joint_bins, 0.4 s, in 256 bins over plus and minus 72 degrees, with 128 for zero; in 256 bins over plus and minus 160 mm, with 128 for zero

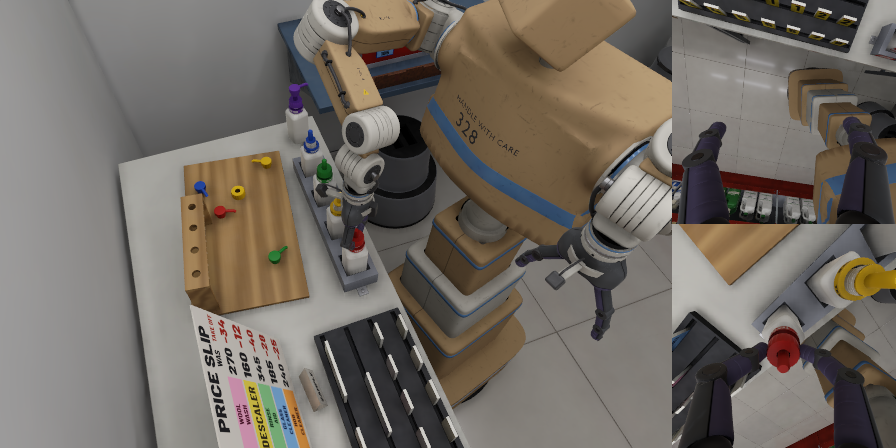R joints 112 2 -112 98 -66 18 -25, 358 -76 1002, 0 1 -100, -87 -50 0, 29, tips 0 -24 145, 0 22 146. L joints 160 44 -115 132 -79 53 -99, 248 291 1205, 0 0 -100, 0 -100 0, 126, tips 0 75 146, 0 -74 147. Torso joints 563. Base. Camera 717 364 1876, -32 -46 -83, -82 57 0

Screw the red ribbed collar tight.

124 129 133 127 122 125 212 29 128 128 128 128 128 128 128 128 128 128 128 128 128 255 128 128 128 128 128 128 129 128 128 128
